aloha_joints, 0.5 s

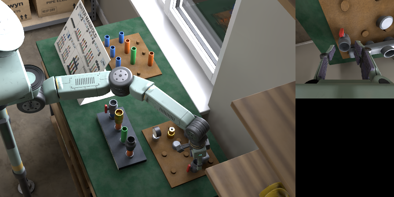R joints 9 97 96 56 88 83 128, 800 -410 831, 17 -4 -99, 23 97 0, 55. Torso joints 611. Base. Camera 121 -1113 2431, 30 53 -79, 91 -40 8
[0.155, 1.700, 1.672, 0.984, 1.543, 1.453, 2.237, 0.46, 0.611, 0.000, 0.000, 0.000]

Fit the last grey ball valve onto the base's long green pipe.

[0.150, 1.683, 1.684, 0.998, 1.558, 1.428, 2.232, 0.13, 0.611, 0.000, 0.000, 0.000]
